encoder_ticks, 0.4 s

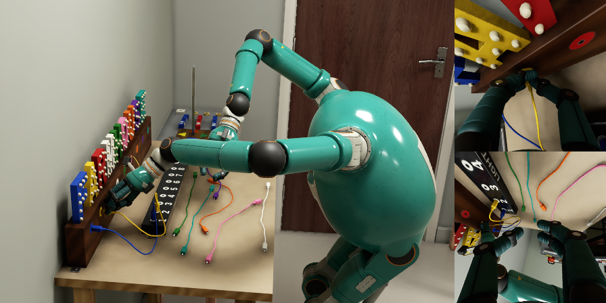R joints 152 31 -109 103 85 -20 -60, 453 225 985, 27 67 -69, -96 12 -26, 22, tips 0 -20 145, 12 19 147, -12 19 147. L joints 114 81 -92 93 -126 58 -67, 707 398 942, 69 28 -66, -27 -75 -60, 0, tips 0 6 143, 12 4 143, -12 -13 147. Torso joints 384. Base. Camera 278 1858 1744, 7 -92 -39, -100 -9 3
3780,2396,811,3216,3015,1819,1364,22,0,-20,145,12,19,147,-12,19,147,3349,2968,1004,3104,618,2708,1284,0,0,6,143,12,4,143,-12,-13,147,384,0,0,2048

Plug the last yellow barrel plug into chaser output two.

3778,2396,811,3213,3020,1820,1358,22,0,-19,145,12,19,147,-12,19,146,3347,2970,1007,3107,611,2702,1286,0,0,-20,126,12,19,133,-12,13,133,384,0,0,2048
